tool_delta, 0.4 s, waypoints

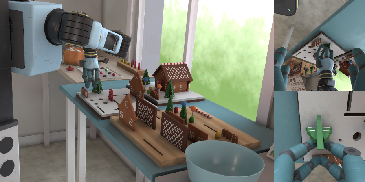R -193 465 1607, 3 100 -2, 47 -4 -88, 1, tips 19 -9 131, 19 9 131, -19 6 130, -19 -4 130. L -389 296 1638, 51 85 -14, 30 -2 95, 112, tips 19 66 131, 19 -66 131, -19 -66 131, -19 66 131. Base. Camera 1352, 2 29 96, 100 -6 0

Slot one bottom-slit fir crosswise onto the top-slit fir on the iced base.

R501501505500500500499t500510495i500482491m500486492r500515492 B500500500
